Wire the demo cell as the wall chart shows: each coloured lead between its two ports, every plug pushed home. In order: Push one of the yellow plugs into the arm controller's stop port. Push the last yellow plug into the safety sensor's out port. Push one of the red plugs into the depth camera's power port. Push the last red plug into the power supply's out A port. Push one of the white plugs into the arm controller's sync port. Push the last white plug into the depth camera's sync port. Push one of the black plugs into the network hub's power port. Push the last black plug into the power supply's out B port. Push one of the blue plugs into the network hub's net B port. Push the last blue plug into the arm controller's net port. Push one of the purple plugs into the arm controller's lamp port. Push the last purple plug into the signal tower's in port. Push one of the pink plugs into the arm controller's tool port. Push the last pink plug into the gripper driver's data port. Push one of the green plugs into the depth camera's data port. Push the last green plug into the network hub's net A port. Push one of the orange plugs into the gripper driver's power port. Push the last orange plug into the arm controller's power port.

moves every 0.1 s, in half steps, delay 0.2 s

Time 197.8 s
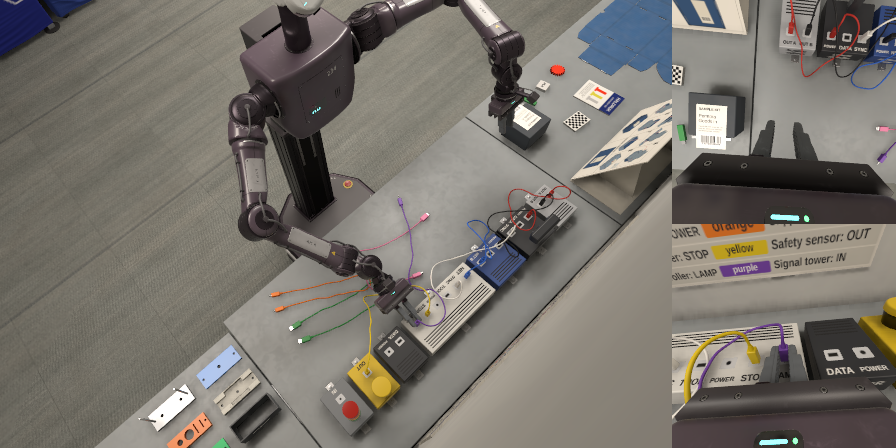C562 R525847342562539432426501433012e418773395 L605812489517597481426500433026e564738570

hold
R494494506500500502500
R483488515502502502500
R466476535506504504500
R445464556510504508500
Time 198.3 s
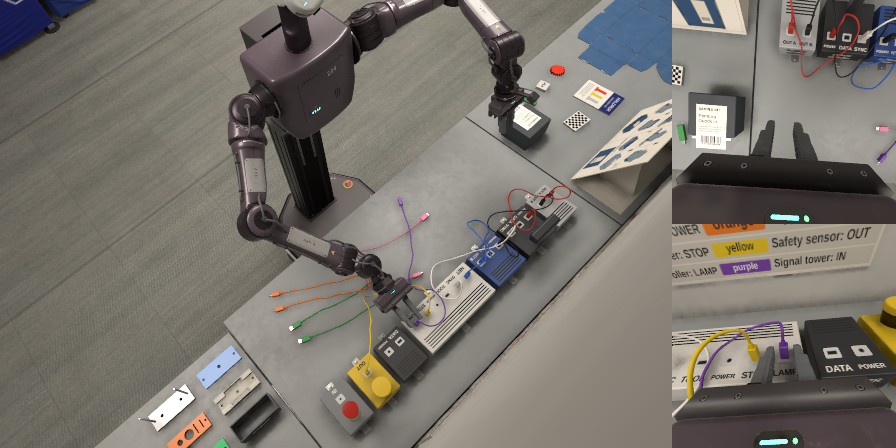C562 R524846344561540432426500433026e417773395 L605812489517597481426500433026e564738570

R437456571514506511500e432462491
R436456579515508513500e438466495
R450464584519508515500e454486502
R472474583523508517500e482510505
R486482581525510517500
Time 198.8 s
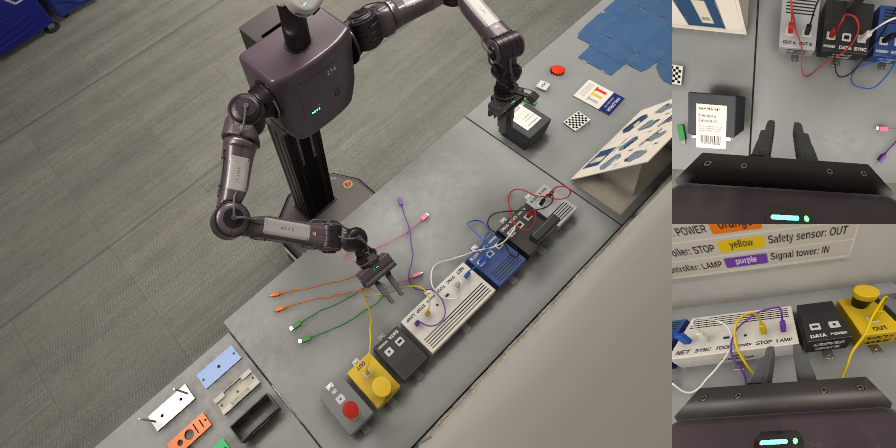C562 R509837361553553434422501437026e402765393 L604812489517597481426500433026e564738570

R499488576525510517500
R507492572527510517500
R509496572527512517500e592534508
R509500576529512517500e604512509
R510500583531512519500e608474501
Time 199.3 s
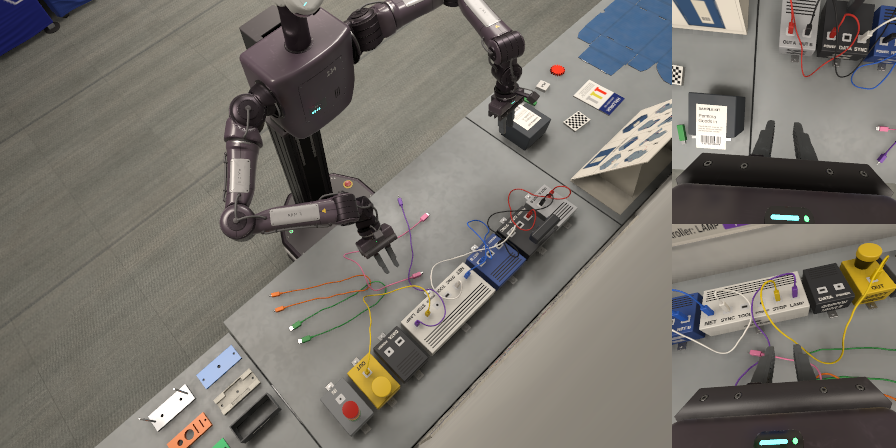C562 R508833383539575446417503444026e406771394 L605812489517597481426500433026e564738569

R512502589533512520500e608426495
R512506593537514522500e602412501
R510510599541516524500e593430514
R509514601543516522500e579448522
R509520601543516520500e567464525
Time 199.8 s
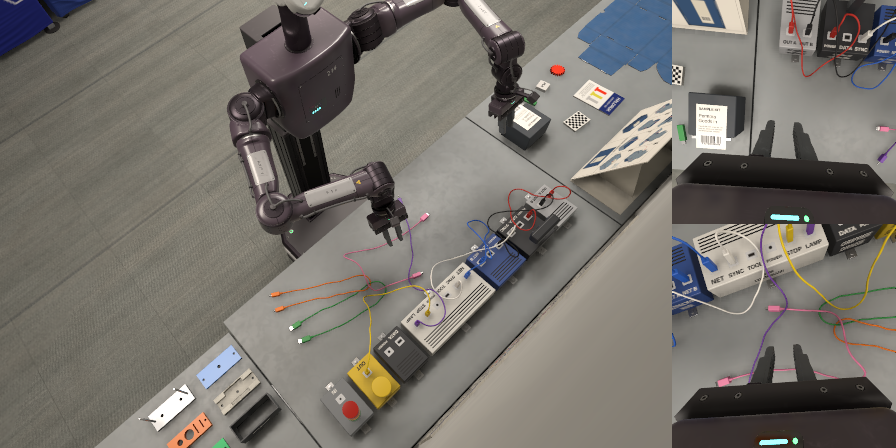C562 R512834406519593469411503455026e432761394 L605812489517597481426500433026e564738569

R512524599543514518500e559474527
R512528599543514516500e555484529
R512532597545514516500e547492528
R512534593545514514500e545502526
R512534587541514514500e533524528
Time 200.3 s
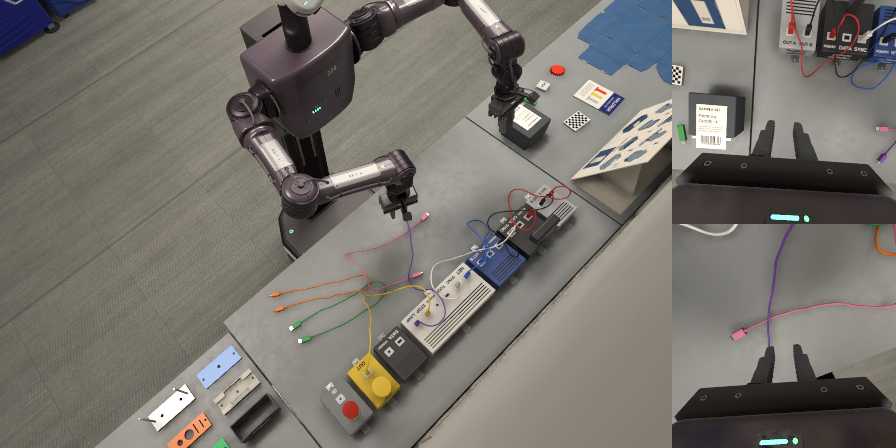C562 R516841434500600508405502469026e450751401 L605811489517597481426500433026e564738569

R509528572534512512500e527536525
R504520550524508507500
R501512528514504503500
R499508512
hold
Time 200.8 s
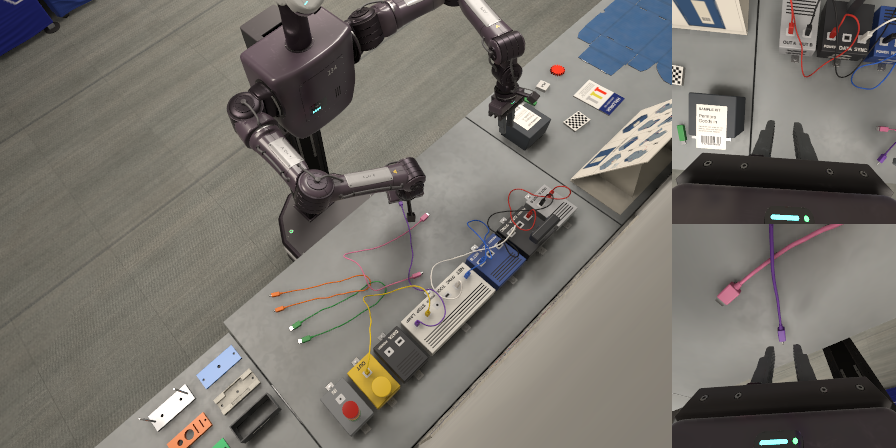C562 R519849453492592538402500479026e458757407 L605812489517597481426500433026e564738569

R498500500
hold
hold
R496506500
R496514500
R498524500
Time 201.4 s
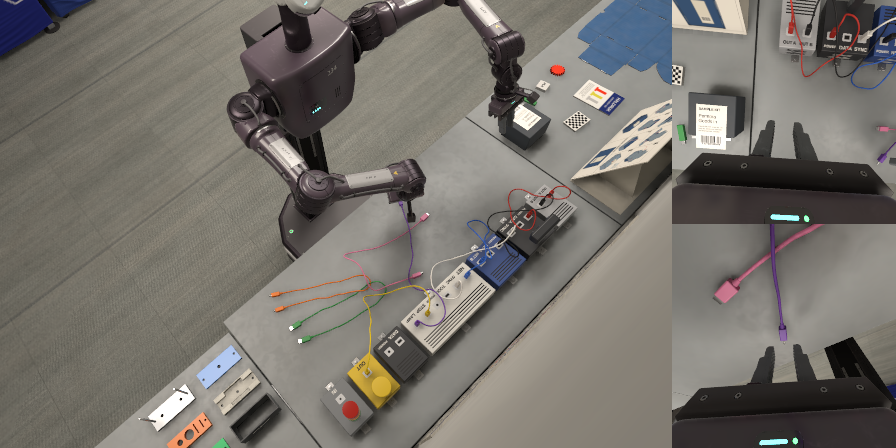C562 R519850454492591540402500480026e458758407 L605812489517597481426500433026e564738569

R498532500
R496534502
R498528502
R498520502
R496512500500500500474
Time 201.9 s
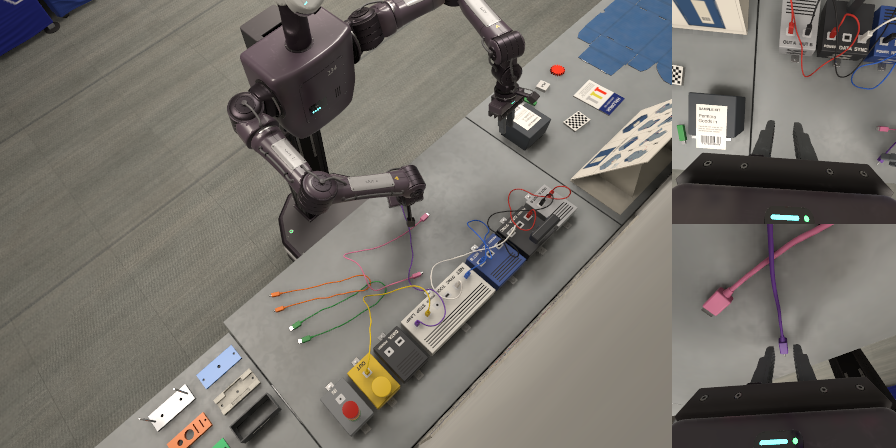C562 R519858454491591540402500480026e459762409 L605812489517597481426500433026e564738569

R496504500
hold
hold
hold
hold
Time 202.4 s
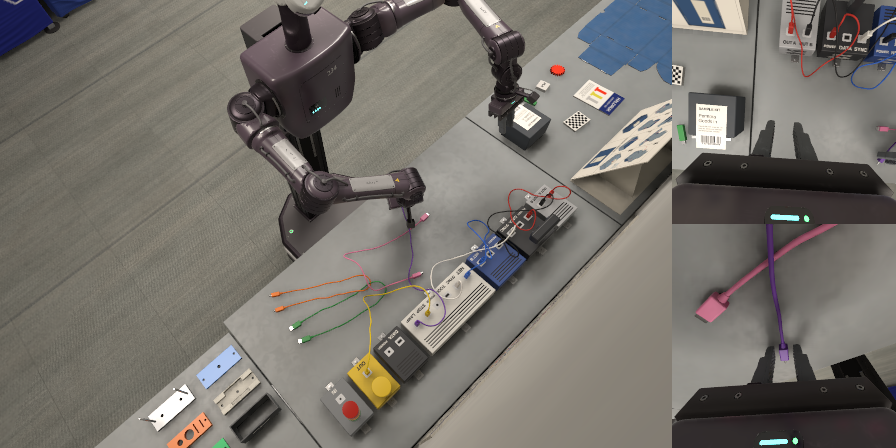C562 R519861454491591540402500480018e460764410 L605812489517597481426500433026e564738569

R498496500
R498478500498500498500
R498454498492498498500
R496422492486496497500
R495396486484494495500
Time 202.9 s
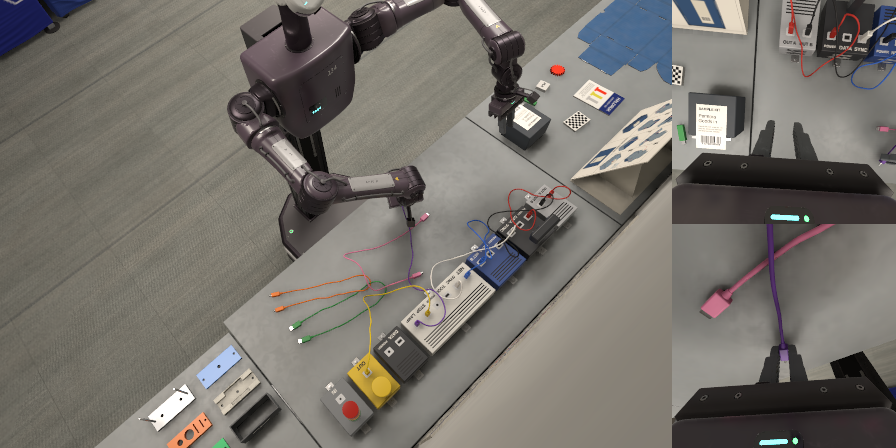C562 R519857453492592538402500480012e459763409 L605812489517597481426500433026e564738569

R491380476482492493500e489408483
R491372470480492493500e492376496
R491370468480494495500e488372505
R489370467480494495500e483378517
R489370467480492493500e475374527
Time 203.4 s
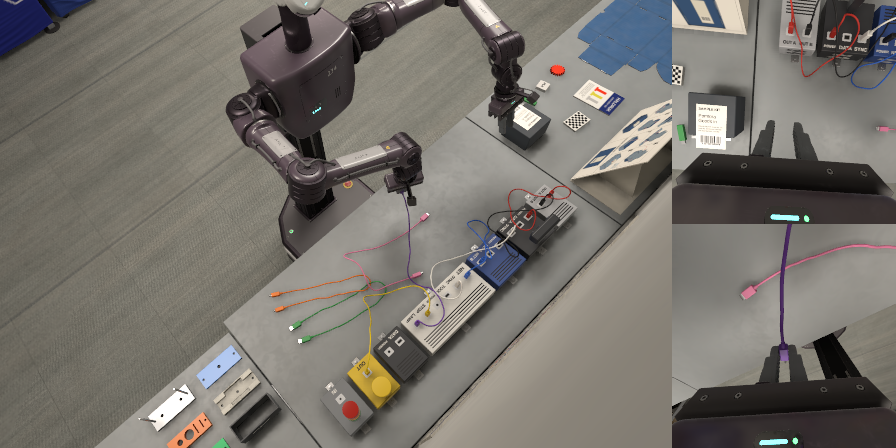C562 R519827447496598522404502474012e456740405 L605812489517597481426500433026e564738569

R489370467480492493500e470382537
R489370467480492495500e466388547
R489372467478492495500e461390560
R491372470478494493500e457400566
R491372470480494493500e455414570
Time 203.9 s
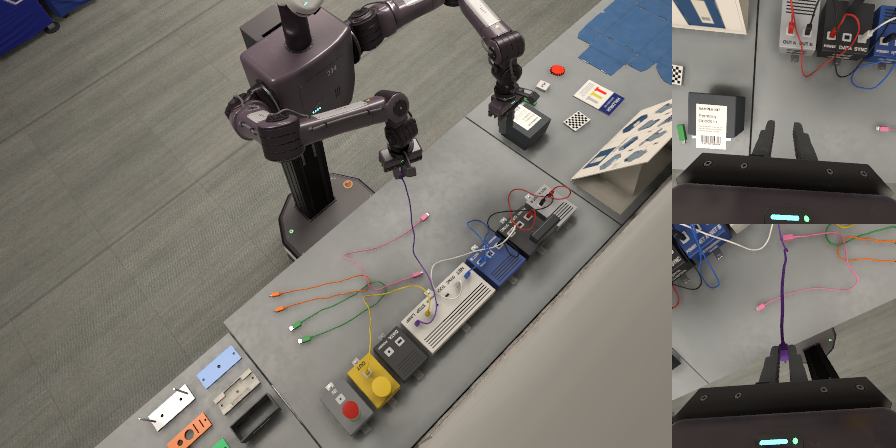C562 R516791438501600502406502467012e447707412 L605812489517597481426500433026e564738569

R488374465480492493500e457432564
R484382461480492493500e460448554
R478398453480494493500e460460542
R472414445480494491500e457472532
R465432436480494491500e449482516
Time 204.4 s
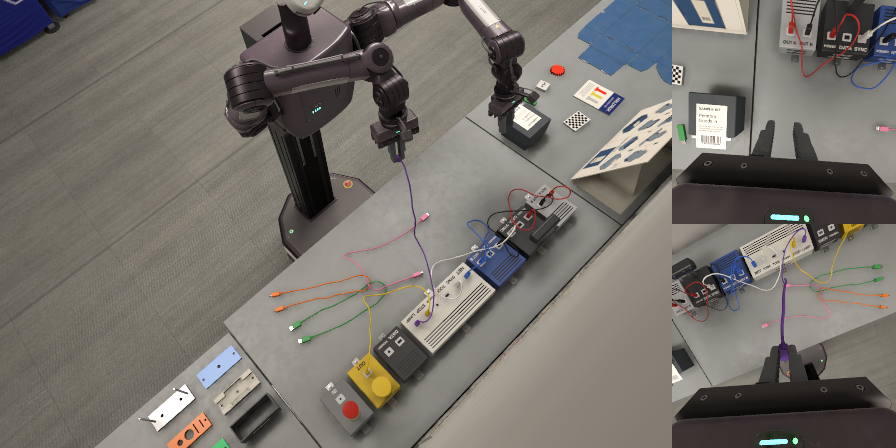C562 R514757429509598483408501460012e433684429 L605812489517597481426500433026e564738569

R457446428480494491500e446488504
R448464418478494491500
R442480409480492491500
R436494401480492489500
R433504397480494489500
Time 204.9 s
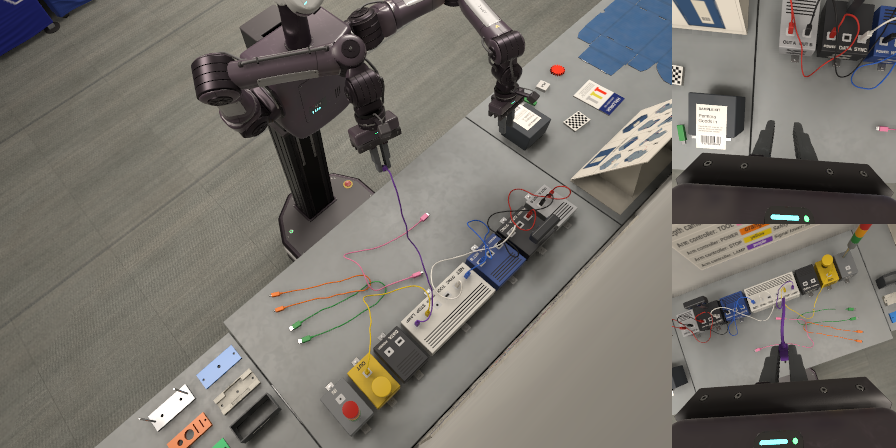C562 R503742409518592466411501454012e416680432 L605812489517597481426500433026e564738569

R433510397482494489500e422544450
R435512397482494489500e425558443
R439520399482494491500e431574439
R442530401482494491500e436582445
R448542406484494491500e440592449
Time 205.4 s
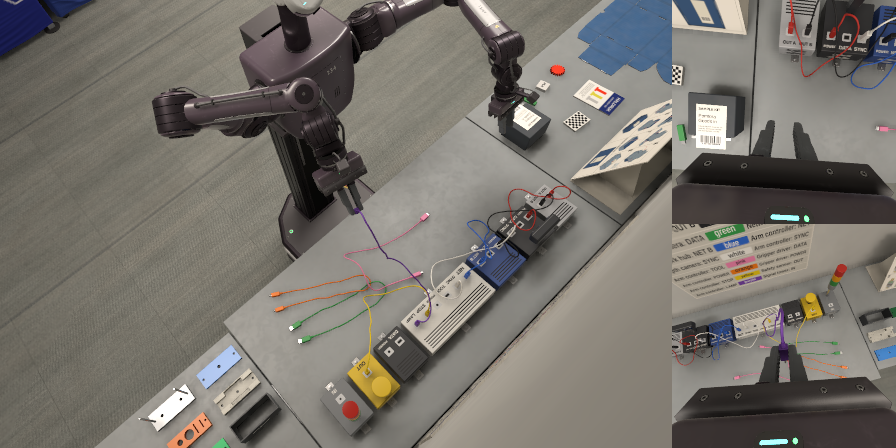C562 R485744380530583453415501448012e392690419 L604812489517597481426500433026e564738569

R454550410486496491500e448600454
R462562412486496491500e456606460
R470572415486496491500e459598474
R474582417488496491500e463590486
R480590421488496491500e472578493
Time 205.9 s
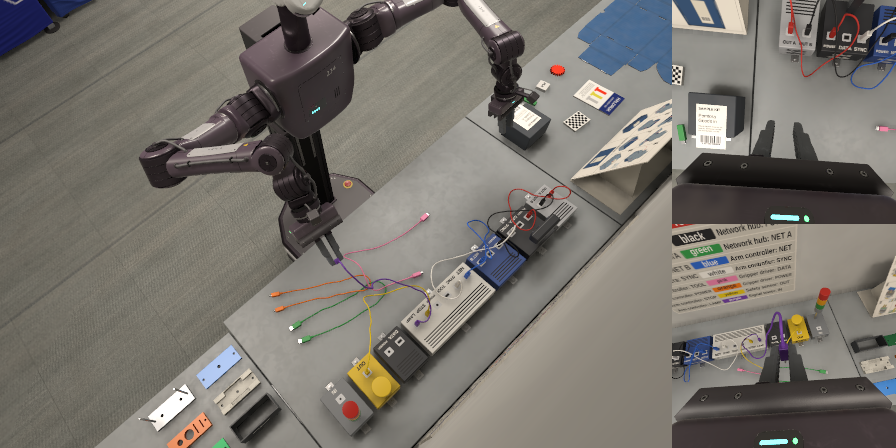C562 R473758354539573444418500443012e376717406 L604811489517597481426500433026e564738569

R481594423490496492500e476566499
R483594423490496492500e482556501
R483594423490496492500e492544498
R485594423490496492500e502530494
R485594423488496491500e513520489
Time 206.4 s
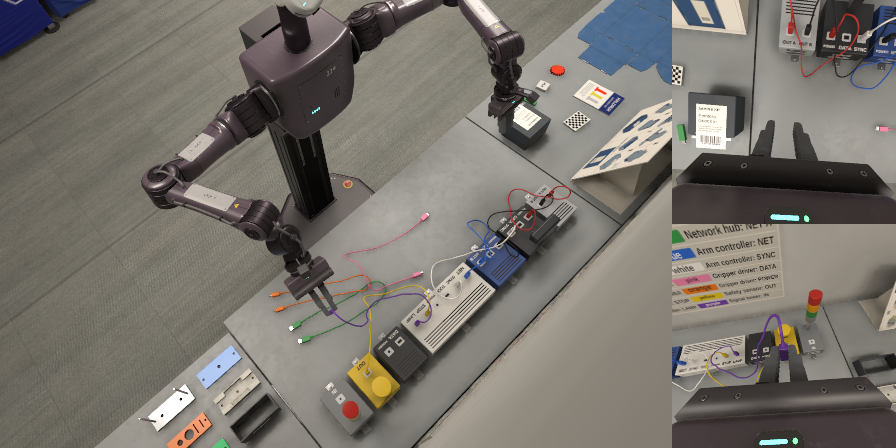C562 R468784331545565439420500440012e368737405 L604812489517597481426500433026e564738569

R487594423488496491500e525518481
R487594423490494492500e537520474
R487594425490494492500e549524468
R493590428488496489500e564532465 Le502500496
R503586432488494489500
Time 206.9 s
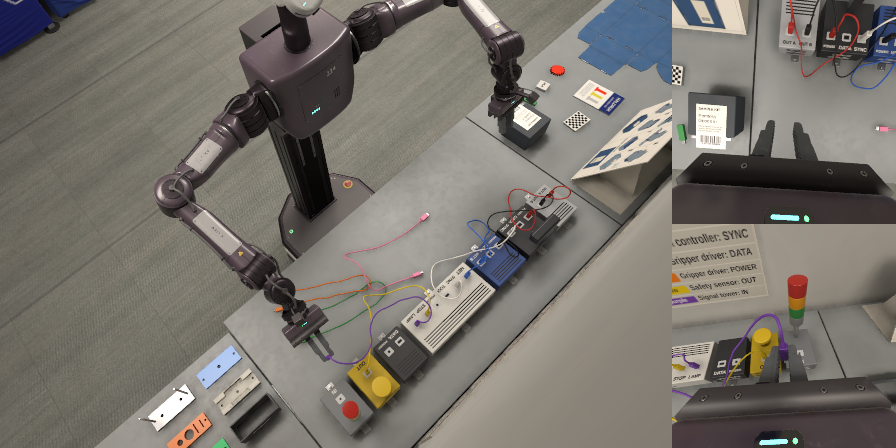C562 R463812309551557435422500438012e371744401 L604811489517597481426500433026e564738569

R517576441487492487500
R530564451487492487500
R529554469488494489500
R525542487492496492500
R516528501
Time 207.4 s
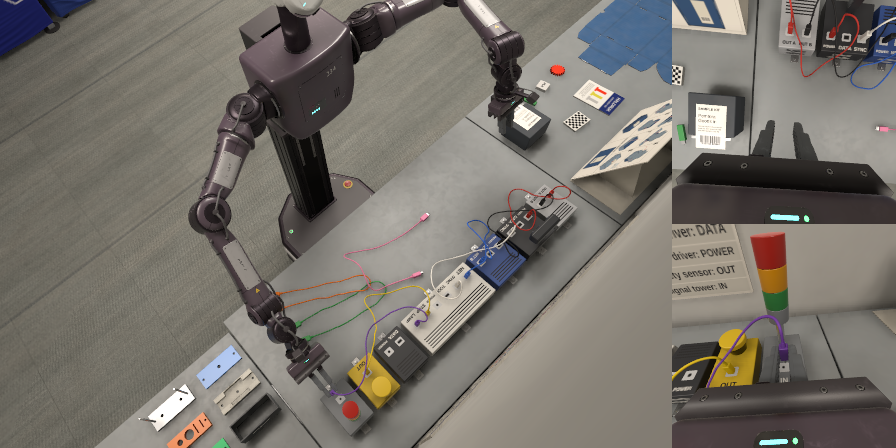C562 R464833291559544433425499434012e391757393 L604812488517597481426500433026e564738569

R508516504
R502506504
R504504504
hold
hold
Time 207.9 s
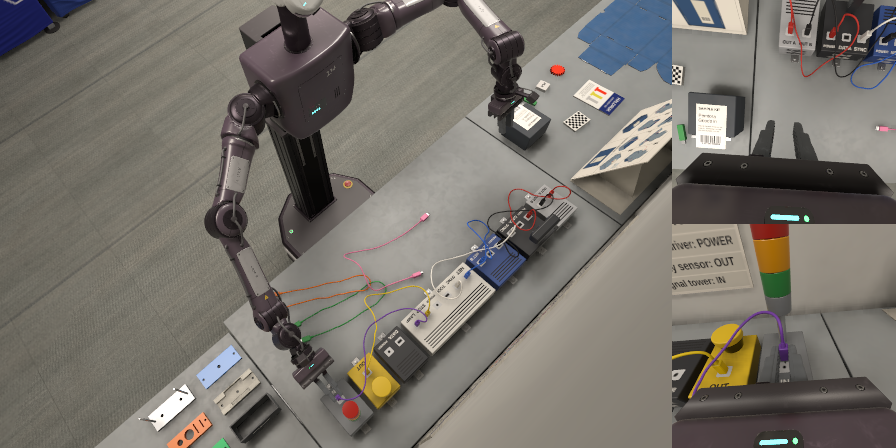C562 R467840290561541432426500433012e398765393 L604811489517597481426500433026e564738570

hold
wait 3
R500496504
hold
R500496504
hold
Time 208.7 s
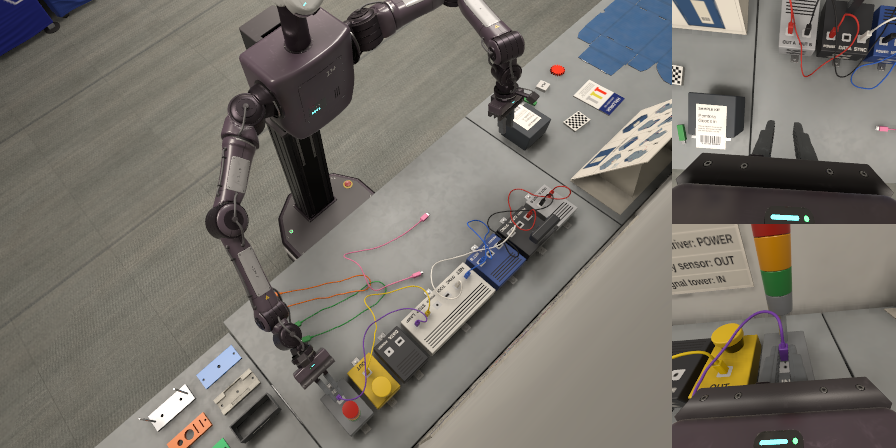C562 R467840290561541432426500433012e399766393 L604812489517597481426500433026e564738569

hold
R498504504
R498512504
R498516504
R498516502
R500518502
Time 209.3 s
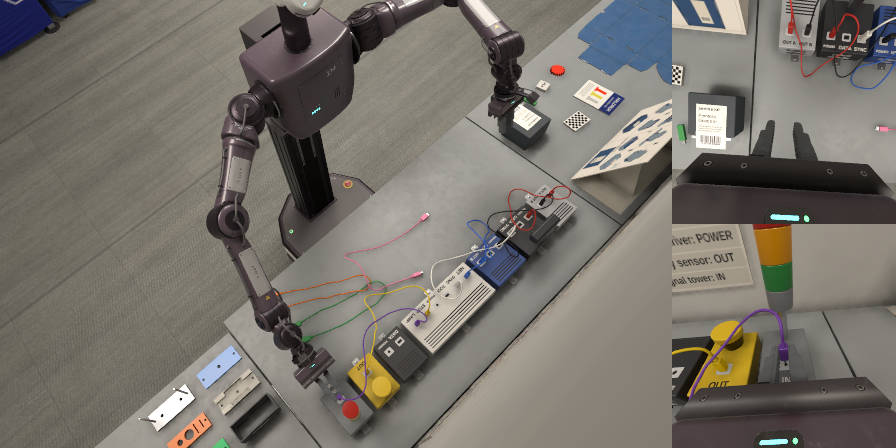C562 R467842291561541432426500433012e399767393 L604811489517597481426500433026e564738569

R500518504
R498522504
R498524504
R498524502
hold
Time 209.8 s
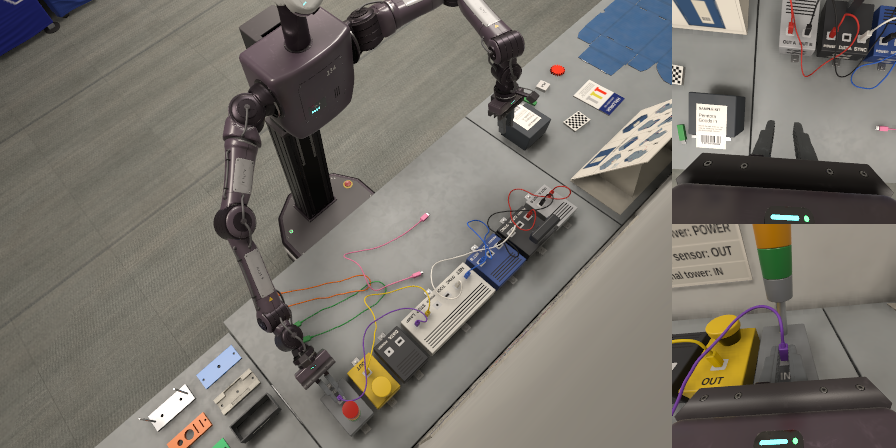C562 R467846291562539432426500433012e403771395 L604811489517597481426500433026e564738569

R498510504
R498504504
hold
hold
hold
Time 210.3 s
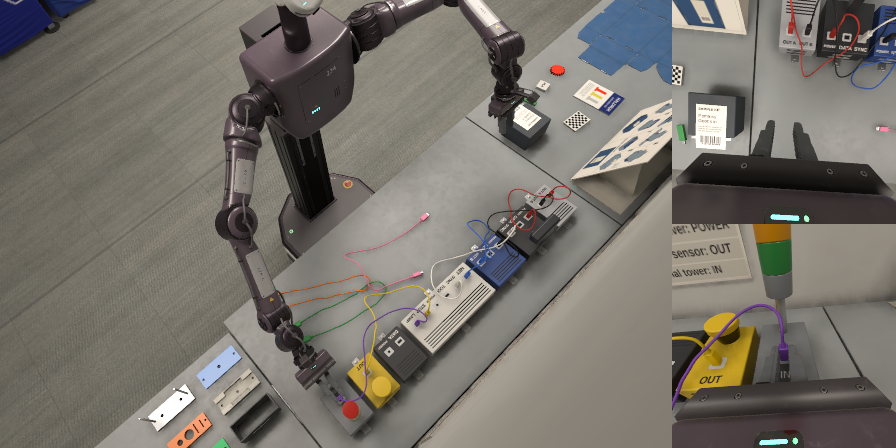C562 R467847291561540432426500433012e403772395 L605812489517597481426500433026e564738569

hold
R498504504502500500514
hold
R498504504502500502500
hold
hold
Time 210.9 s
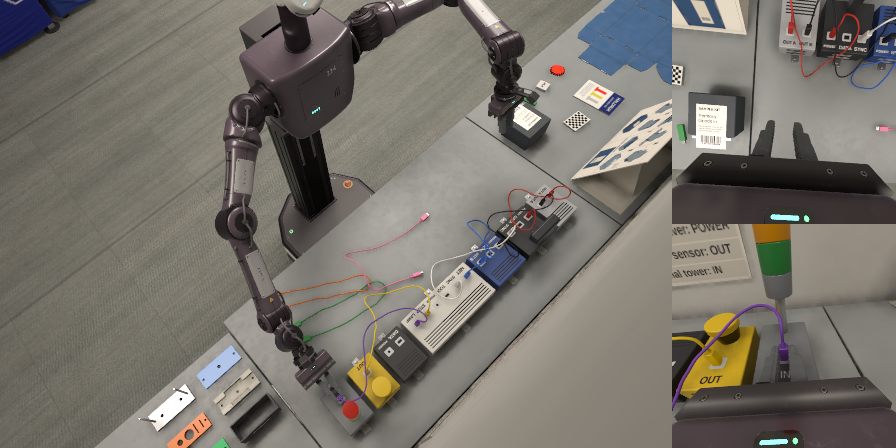C562 R467847291562540432426500433012e403772395 L604812489517597481426500433026e564738569

R500498502
R498492504 L496500502
R489484514 L488504495504506502500
R479472525502500502500 L479510487508514502503
R466460541506500506500 L461520472512526505500
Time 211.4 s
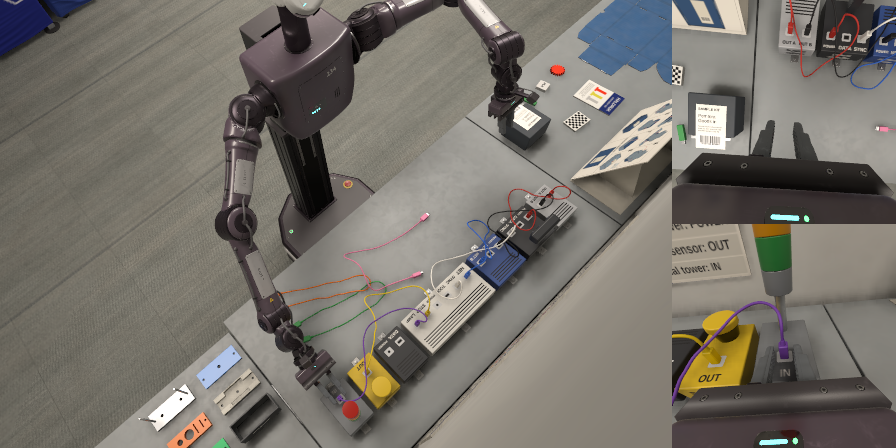C562 R467847291561541432426500433026e403772395 L604812488517597481426500433026e564738570

R459450556510500508500 L444530459514538505500
R464446578521500517500 L436534453518544505500e517482427
R478444597531500527500 L432536451520546505500
R485442607537498534500 L432536449520546505500
R487442610539498534500 L432540449520546505500e505482396
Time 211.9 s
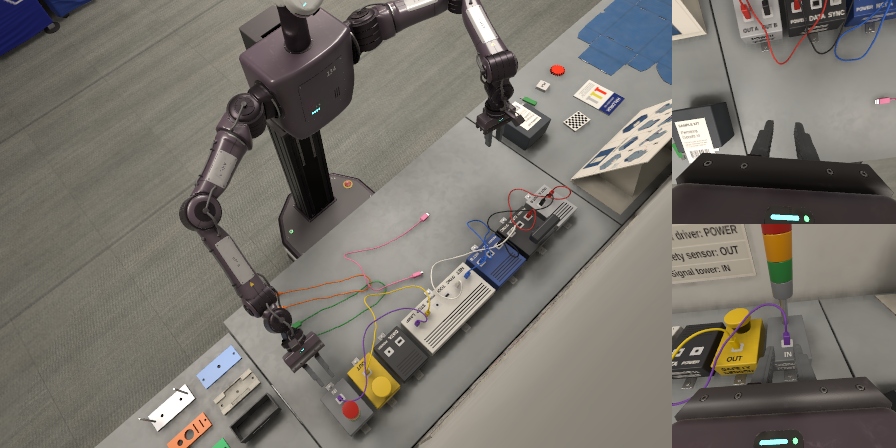C562 R459836304557552436425500434026e381754397 L593818480509599490410504457029e567736557

R485444609538498536500 L432540449520546503500e497482392
R483446607538498536500 L432538449520546501500e489492387
R483444605540500536500 L430538449520546501500
R485446601539500534500 L428538449520546499500
R488456582529500527500 L428540449518546497500
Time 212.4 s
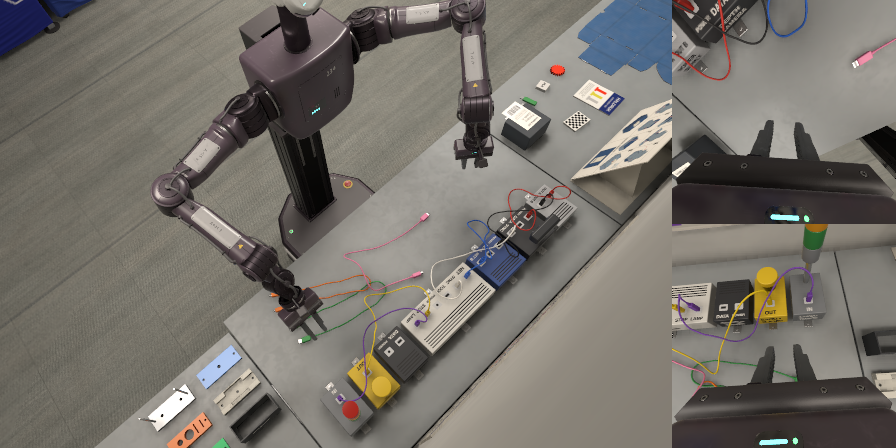C562 R455821333536584460426500433026e369744403 L574829465505600507400505501029e568732529

R491470556519500519500 L428540447518546495500
R495484530512502511500 L428538447518546493500e428510377
L428538447518546493500e413508382
R498498504502500502500 L430536449518546493500
L432536453516542493500
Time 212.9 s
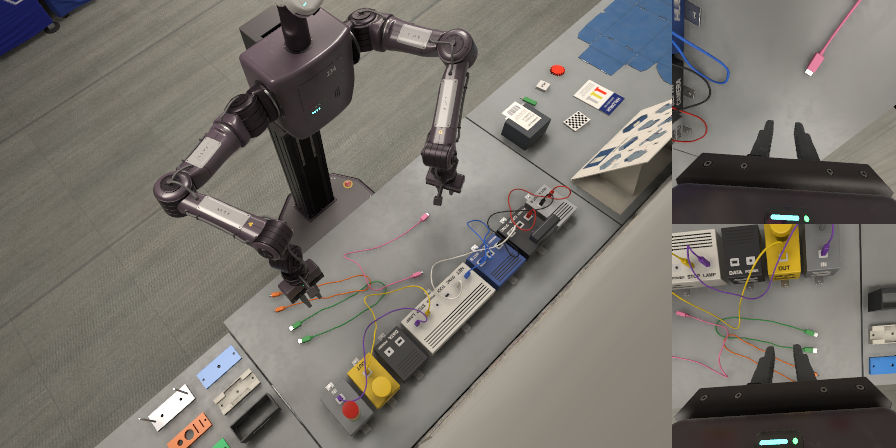C562 R452812351517597481426500433026e375739400 L554841450515596522411504545029e555735497

L452526466512532493500
L469518479506522496500
L484510491502510498500
L496506500
L502504504500500500500
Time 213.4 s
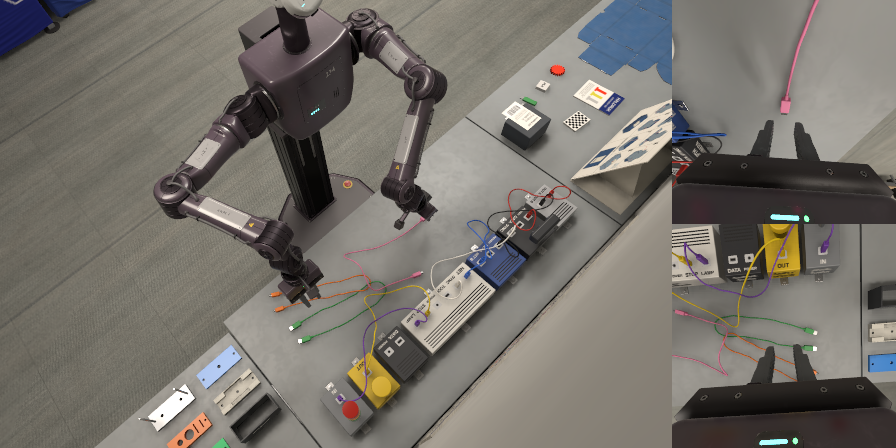C562 R452812351516597482426500433026e376739399 L538849438530591527432500573029e534742477

hold
hold
hold
hold
R502498504
L502498504
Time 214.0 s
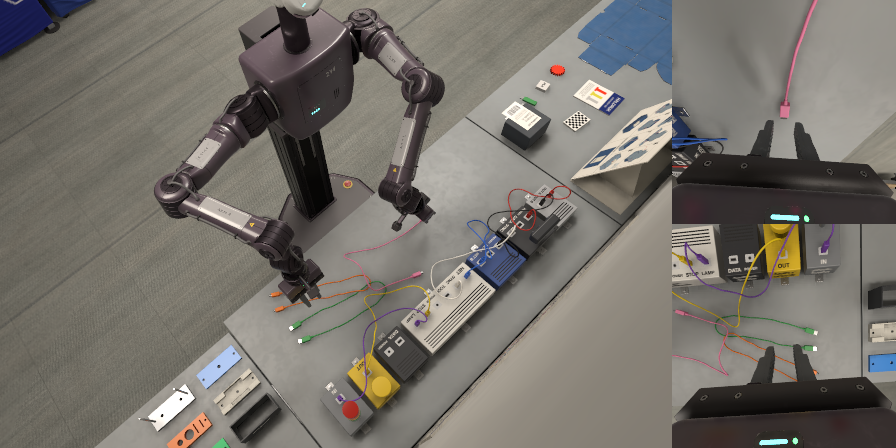C562 R452812351516597482426500433026e376739399 L538850437530591528433500574029e533743476

hold
hold
hold
L500510504
L500522504
L500534504
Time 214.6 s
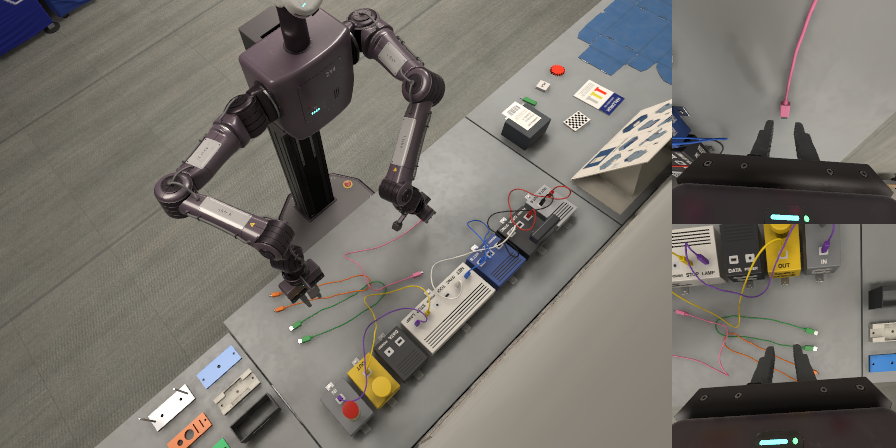C562 R452812351516597482426500433026e376739399 L538850437530591528433500574029e533743476

L502540504
L502534504
L502522502
R500498504 L500508502
hold
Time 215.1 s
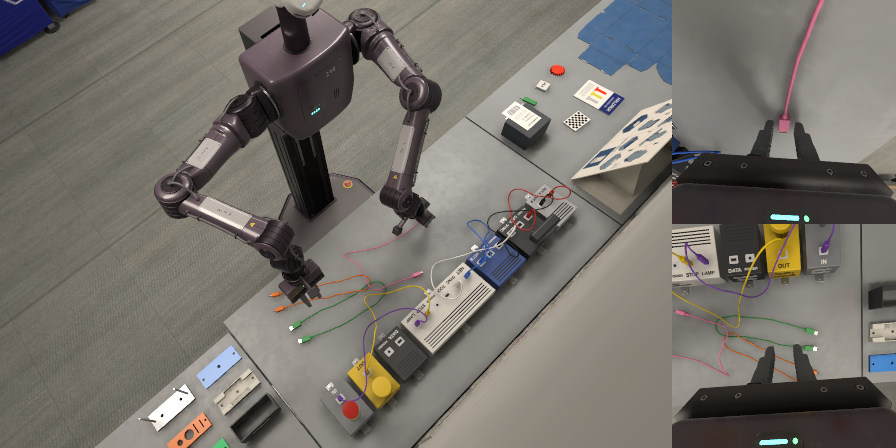C562 R452812351516597482426500433026e376739399 L539859438530591528432500574029e531749475

L500498504500500500471
hold
hold
hold
hold
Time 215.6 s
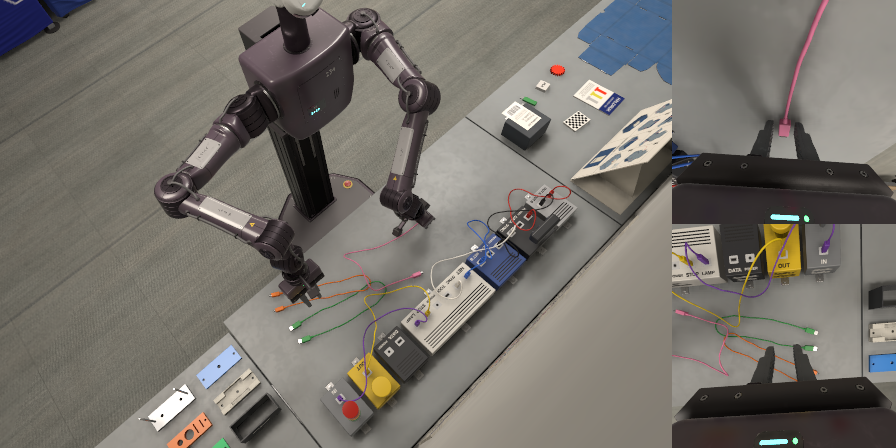C562 R452812351516597482426500433026e376739399 L539860438530591528432500574025e531750475

hold
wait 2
L500478504496496506500
L498452502490492510500
L488422497481486513500
L474400495473480519500
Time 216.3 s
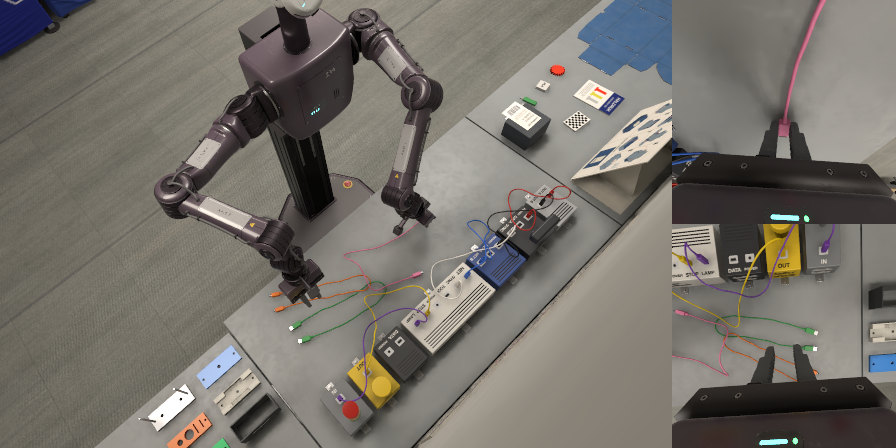C562 R452812351516597482426500433026e376739399 L538857438527593526431500572015e533749476

L458384490467476523500
L449378488463476522500
L446376490463476522500
L446376490463476522500
L452376490463476522500e534462580
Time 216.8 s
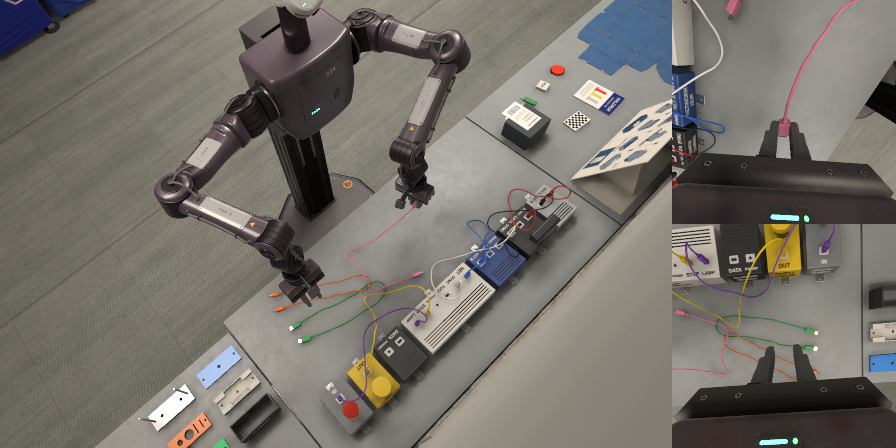C562 R452812351516597482426500433026e376739399 L529828435507600501418506557015e551730493

L458376492463476520500
L462374496463476518500
L468374499463478514500
L474372499463480512500
L478372501463480512500
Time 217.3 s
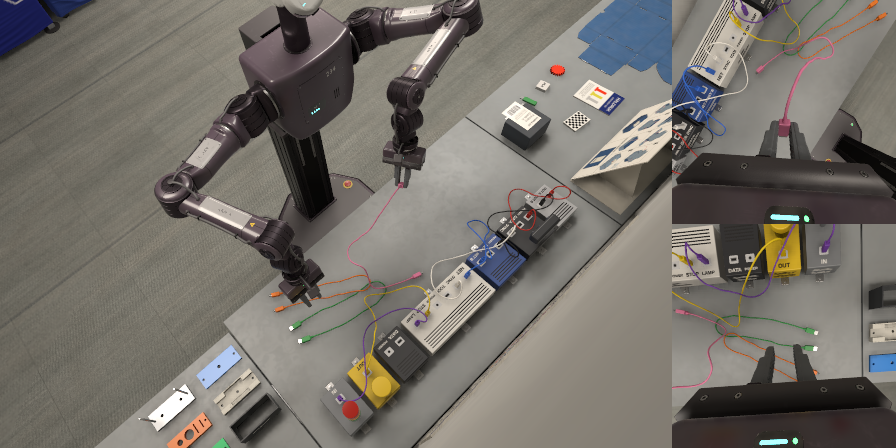C562 R452812351516597482426500433026e376739399 L517794432493594466406506534015e561721516

L482372503463480510500e499476558
L488372503466480508500e496472552
L492370506466480506500e494476546
L496370508466482504500e490476540
L498370510466482504500e486474535
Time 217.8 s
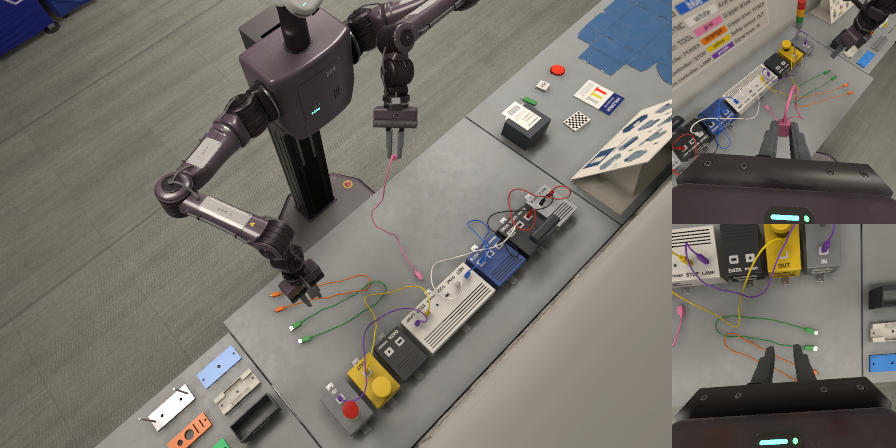C562 R452812351516597482426500433026e376739399 L512758432495576435401505513015e562714533

L500370510466480504500e485472529
L502372510468480503500e481472521
L499380512470482501500e479470517
L491406518474482501500
L485438525480482501500e471464513
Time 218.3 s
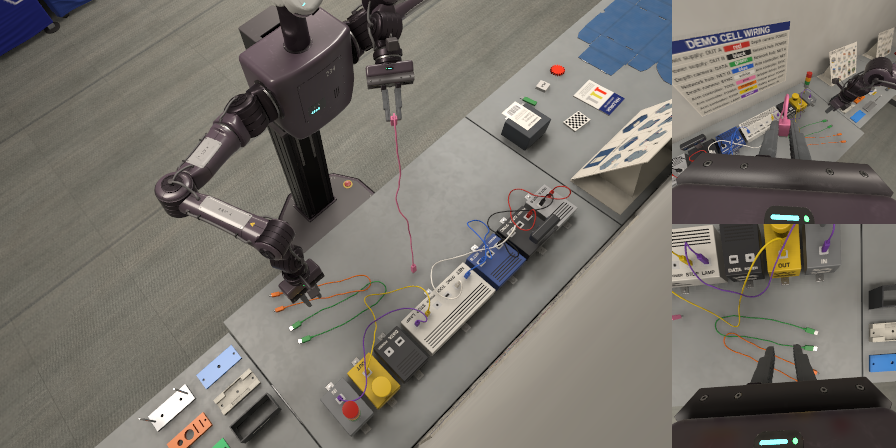C562 R452812351516597482426500433026e376739399 L511722434506551414400502494015e558706543

L479474531490482500500e465458518
L474502535496484500500e461458518
L479526529498486500500e467466515
L487544519500488500500e478476501
L498564508500492500500e493490484
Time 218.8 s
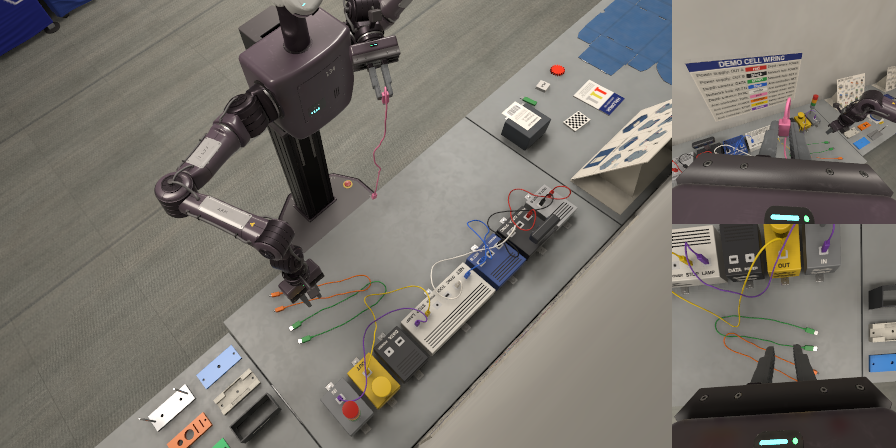C562 R452812351516597482426500433026e376739399 L506713441521540411403500478015e549696548

L504582494500494500500e501498468
L511596482502494500500e502500452
L513602473502494500500e501500436
L516608465500492500500e490494421
L520612459498490500500e474486413
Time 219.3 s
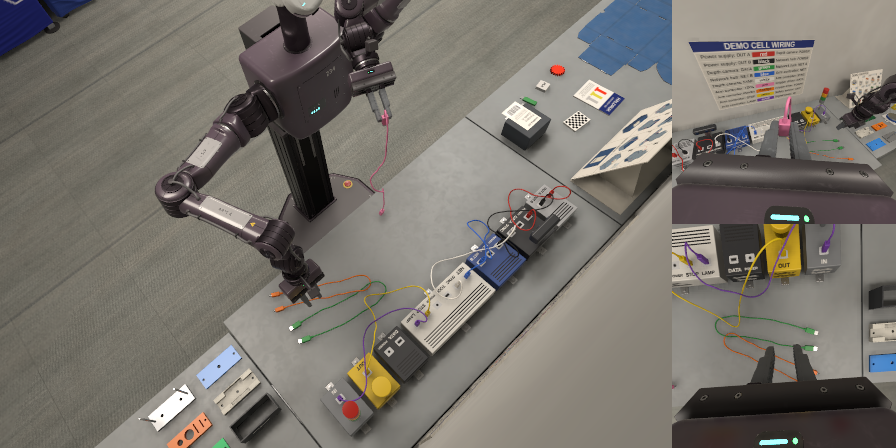C562 R452812351516597482426500433026e377739399 L507734439527541413405501470015e546692543

L522614455498490500500e471496399
L522612453500490500500e477518385
L524614453500490500500e479536383
L524614453500490500500
L524614453500488500500
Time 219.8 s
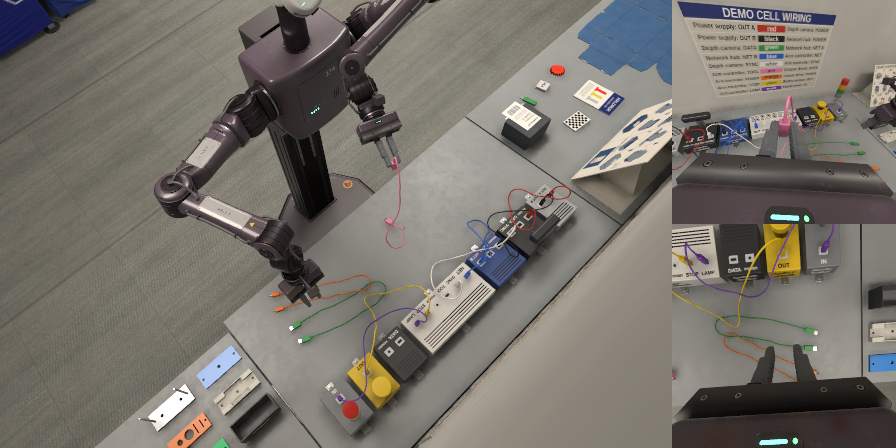C562 R452812351516597482426500433026e376739399 L512766426535541416408500461015e540692517

L524614453500488500500
L522614453498490500500
L522614453498490500500
L524612451500490500500
L526606447500490500500e500598456
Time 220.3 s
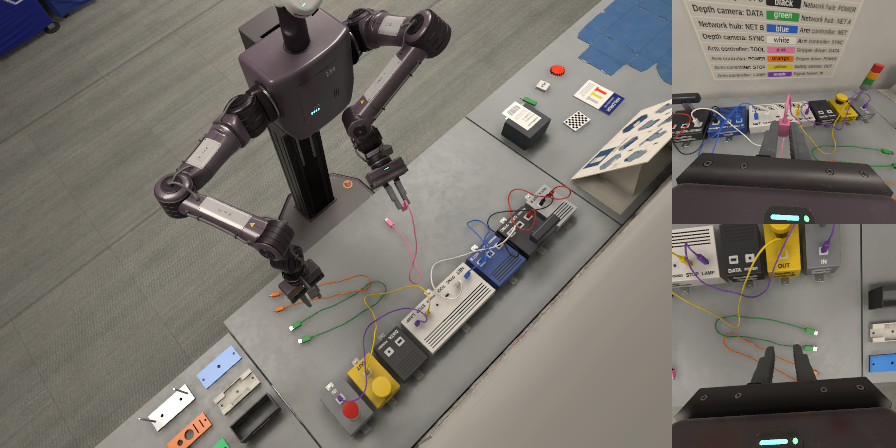C562 R452812351516597482426500433026e376739399 L519798411544541420412500452015e535710489

L533592441500490500500e509594472
L543574434500490500500e515582489
L554552420500490500500e516574497
L562534411500492500500e508562496
L566522407500492502500e498558496
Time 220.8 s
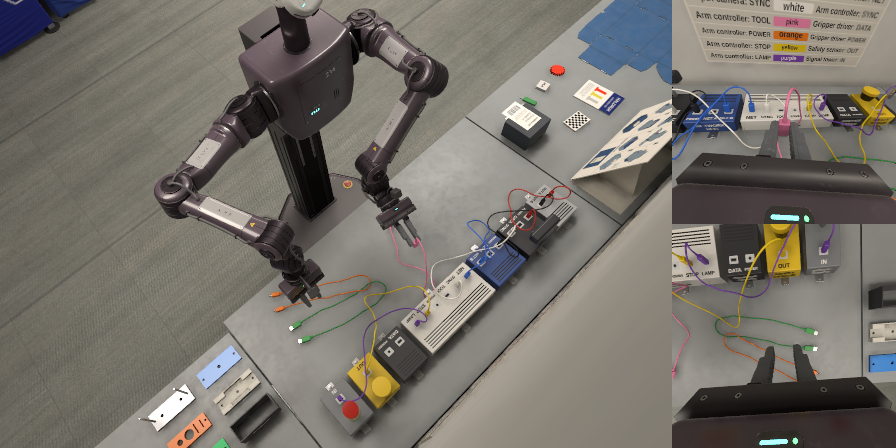C562 R452812351516597482426500433026e376739399 L528824394552540425417501444015e535735478

L566518409500492500500e490568494
L562524421500492500500e482578493
L555536436500490500500e466584490
L542540458498492500500e458578490
L525538479498496500500e466562496
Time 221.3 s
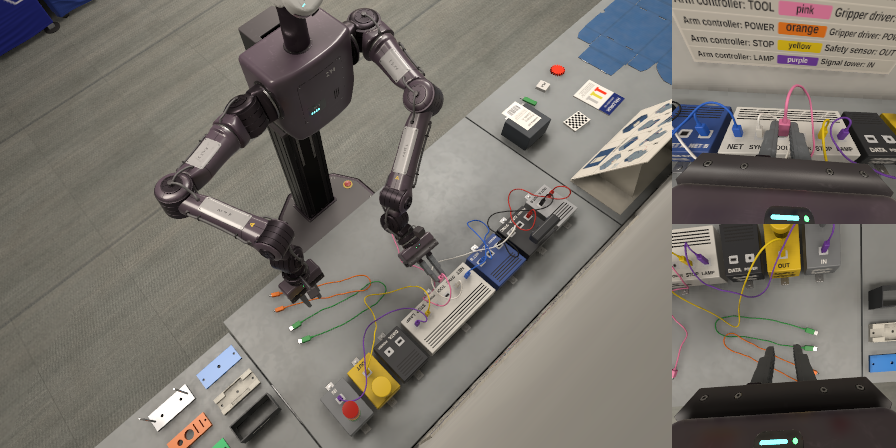C562 R452812351516597482426500433026e376739399 L544832369559541430423501436015e534754477

L514528495500498500500e478544501
L506516502e486528501
L504508504e492518502
L504504504e494516502
L502500504
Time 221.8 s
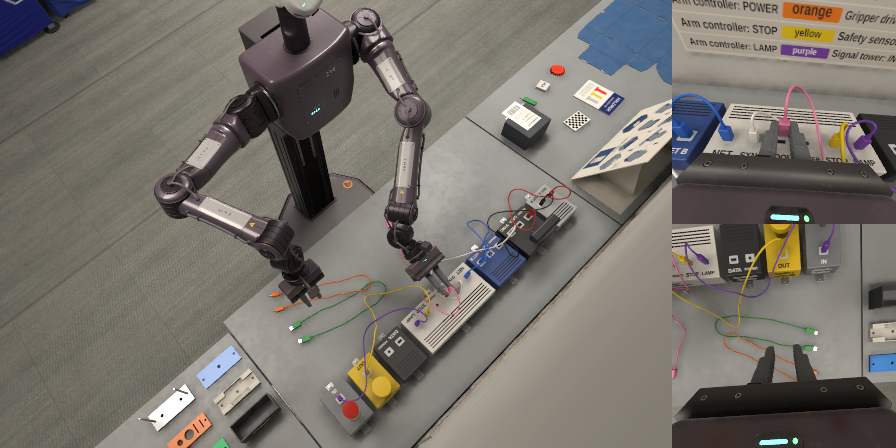C562 R452812351516597482426500433026e376739399 L549841365561540432425501434015e527767476

hold
hold
hold
L500502504
L500508504
L500514504500500502500
